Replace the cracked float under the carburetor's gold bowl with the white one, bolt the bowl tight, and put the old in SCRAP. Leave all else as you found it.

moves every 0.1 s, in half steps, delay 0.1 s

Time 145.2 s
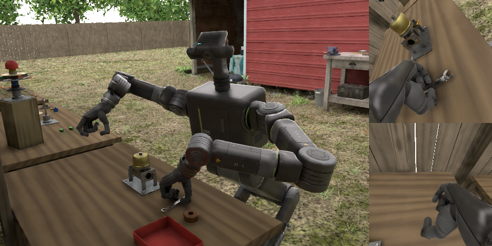C516 R415599544509588454402500482024t517520606i516574607m506543574r490540566l479540559e426565649 L493634481504600496579495439003t518466607i519440608m506456574r490460566l479461559e584597454

Lt500498500i500505501
Lt500501500i500500501
Lt500500499i500502499m500500499r500500499
Lt500498498i500503498m501500497r500500497l501500498
hold
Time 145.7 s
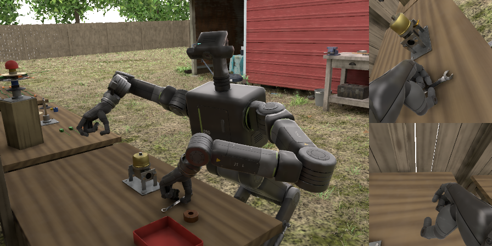C516 R415599544509588454402500482024t517520606i516574607m506543574r490540566l479540559e426565649 L493634481504600496579495439000t518465606i519443608m506456574r490460566l479461559e584597454

Lt501497499i501504499m500500497r500500497l501500497
Lm500500497r500500497
Lm500500497l501500498
Lm500500497r500500497l500499498
Lm500500497l500499498
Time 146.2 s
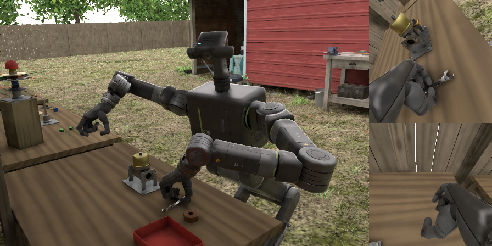C516 R415599544509588454402500482024t517520606i516574607m506543574r490540566l479540559e426565649 L493634480504600496579495439000t518465606i519444607m507456569r490460561l479461555e584597454

L504498500
L504488500t500496498m500499498r500499498l500499498
L504478500
L502466500
L502450502i500504498m500500499r500498499
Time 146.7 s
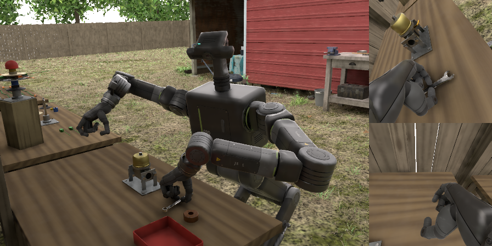C516 R415599543509588454402500482024t517520606i516574607m506543574r490540566l479540559e426565649 L493633480504600496579494439000t518465606i519444608m507456565r490460558l478460553e584596454

L502426500
L500400500
L502388500e478450496
L499396508500488500500e484448497
L495414518502466500500
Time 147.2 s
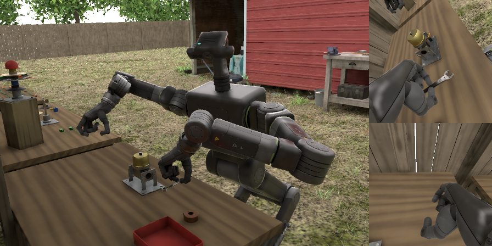C516 R415599543508588454402500482024t517520606i516574607m506543574r490540566l479540559e426565649 L493615480504600496579494439000t518465606i519444608m507455564r490458557l478459552e581589453

L490442533504440502500
L487468541506422502500
L483488545508410503500
L484496547508406503500
L484498549508406503500
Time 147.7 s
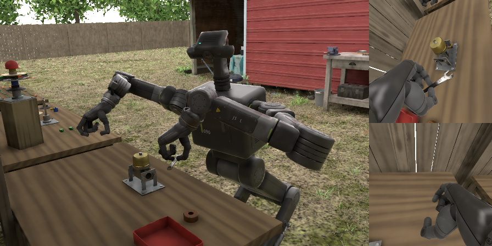C516 R415599544509588454402500482024t517520606i516574607m506543574r490540566l479540559e426564649 L491602487504600501598496481000t518465606i519444608m507455564r490458557l478459552e579580453

L484496549508406503500e440456505
L484496549508406505500e421448512
L484496549506404506500e401444520
L484496551504404506500e386434533
L484494551503406508500e386404551
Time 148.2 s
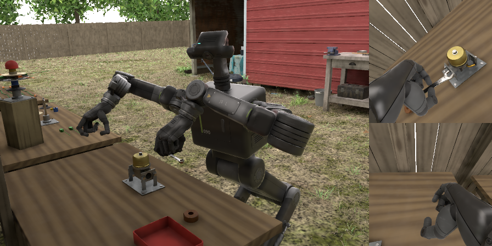C516 R415599543509588454402500482024t517520606i516574607m506543574r490540566l479540559e426565649 L487602498498600508588498548000t518465606i519444608m507455564r490458557l478459552e565570455

L484496551501406508500e400372576
L486496551499406508500e410356601
L486496549499408508500e421358622
L486494549499408508500e430378632
L487496541501418508500e445408623
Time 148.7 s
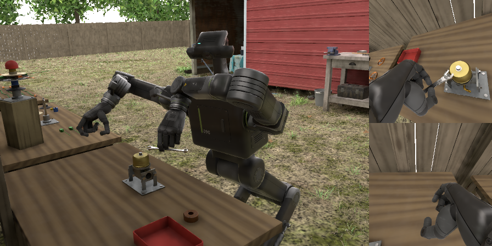C516 R415599544509588454402500482024t517520606i516574607m506543574r490540566l479540559e426565649 L482602511487599501523502597000t518465606i519444608m507455564r490458557l478459552e541542474

L491504537500432506500e454442602
L494512525500452504500e465470569
L499520514500472502500e471494538
L500524506502486502500e479504516
L502528502
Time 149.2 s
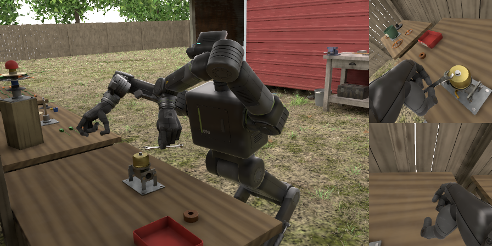C516 R415599544509588454402500482024t517520606i516574607m506543574r490540566l479540559e426564648 L479603518484598493474503597000t518465606i519444608m507455564r490458557l478459552e531529495

L502524500
hold
L502502502
hold
Lt499497499i501505497
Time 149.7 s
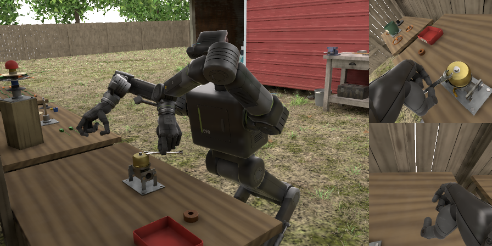C516 R415599544509588454402500482024t517520606i516574607m506543574r490540566l479540559e426564649 L479608518483598493471502596000t518465606i519444608m507455564r490458557l478459552e529530495

hold
hold
L504498500
L504498498
hold
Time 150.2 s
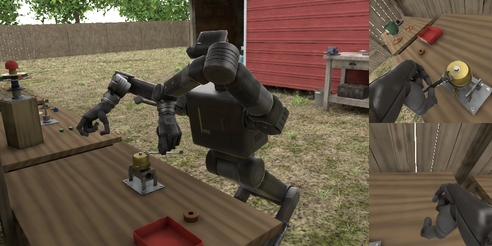C516 R415599544509588454402500482024t517520606i516574607m506543574r490540566l479540559e426564649 L479608518483598493471502596001t518466607i519445608m507456564r490458557l478459552e529530495

hold
hold
L496498498504500502500
L490496495508502503500
L489496493
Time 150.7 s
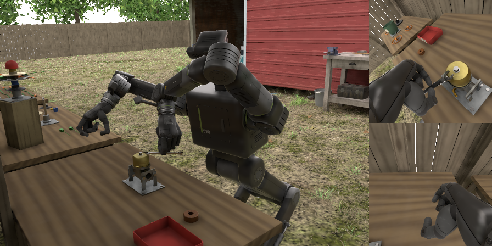C516 R415599544509588454402500482024t517520606i516574607m506543574r490540566l479540559e426564649 L478608518483598495471500596001t518466607i519445608m507456564r490458557l478459552e529531495

L491496493
L492498495500500502500
L492498495
L492498495500500504500
L494496494500500502500
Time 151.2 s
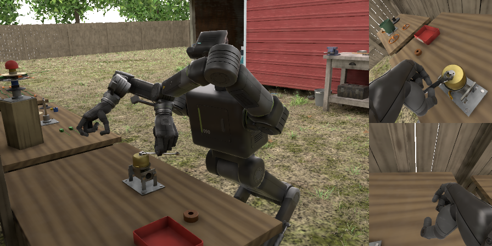C516 R415599544509588454402500482024t517520606i516574607m506543574r490540566l479540559e426564649 L475608517481598497472497596001t517466607i519445607m507456564r490458557l478459552e529532493

L496494494502500494500
L498492498505500484500
L500494500505500486500
hold
hold
